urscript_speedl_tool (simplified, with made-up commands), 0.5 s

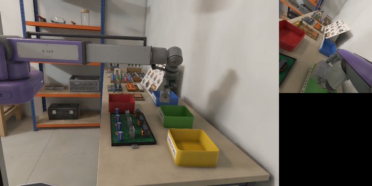R 152 266 918, -1 100 0, 12 0 99, 24, tips 14 16 122, 17 77 123, 7 32 69, -7 29 65, -17 31 57. Base. Camera 417, 2 28 96, 100 -6 0

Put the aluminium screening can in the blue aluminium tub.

speedl(in_tool([-0.113, 0.210, 0.000, 0.01, 0.00, 0.52]), a=5)
rq_move(231)
set_thumb([0.003, 0.000, -0.002])
set_index([0.000, 0.000, 0.000])
set_middle([0.000, 0.000, 0.000])
set_ring([-0.002, 0.000, -0.002])
set_little([0.000, 0.000, 0.000])
set_base([0.000, 0.000, 0.000])
